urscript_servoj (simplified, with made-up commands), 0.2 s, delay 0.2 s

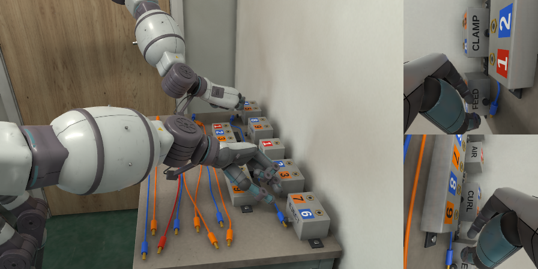R joints 65 63 -73 97 0 -33 20, 800 -444 894, 60 -54 -60, 70 71 7, 8, tips 22 38 153, 23 79 155, 9 55 93. L joints 103 13 -124 86 20 -75 59, 839 31 897, 45 67 -59, -86 51 -7, 9, tips 21 -37 153, 23 -79 155, 8 -54 93. Torso joints 525. Camera 537 -1015 1372, 16 87 -47, 98 -19 -2
right: servoj([1.1408, 1.1049, -1.2795, 1.6940, -0.0013, -0.5745, 0.3506])
right: rq_move(237)
right: set_thumb([0.022, 0.038, 0.153])
right: set_index([0.023, 0.079, 0.155])
right: set_middle([0.009, 0.055, 0.093])
left: servoj([1.8024, 0.2235, -2.1727, 1.4934, 0.3461, -1.3070, 1.0344])
left: rq_move(236)
left: set_thumb([0.021, -0.037, 0.153])
left: set_index([0.023, -0.079, 0.155])
left: set_middle([0.008, -0.054, 0.093])
set_torso([0.525])

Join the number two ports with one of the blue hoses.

right: servoj([1.1258, 1.0964, -1.2759, 1.6778, -0.0224, -0.5588, 0.3626])
right: set_thumb([0.022, 0.037, 0.153])
right: set_middle([0.009, 0.054, 0.093])
left: servoj([1.7454, 0.2213, -2.1662, 1.4623, 0.2599, -1.3124, 1.0248])
